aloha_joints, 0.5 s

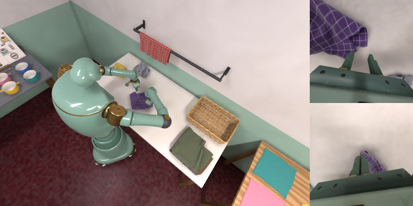R joints 69 50 -87 113 91 -94 -7, 422 -219 105, 9 1 -100, -98 -17 -9, 2. L joints 56 10 -69 81 85 -113 -103, 469 22 75, 4 -1 -100, 38 92 0, 41. Torso joints 368. Base. Camera -135 -633 1288, 43 29 -86, 64 -77 6
[0.984, 0.174, -1.196, 1.413, 1.487, -1.980, -1.806, 0.37, 1.198, 0.874, -1.511, 1.969, 1.583, -1.635, -0.119, 0.02, 0.368, 0.000, 0.000, 0.000]

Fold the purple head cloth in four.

[0.985, 0.026, -1.217, 1.226, 1.320, -1.816, -1.938, 0.37, 1.198, 0.874, -1.510, 1.969, 1.583, -1.634, -0.119, 0.02, 0.368, 0.000, 0.000, 0.000]
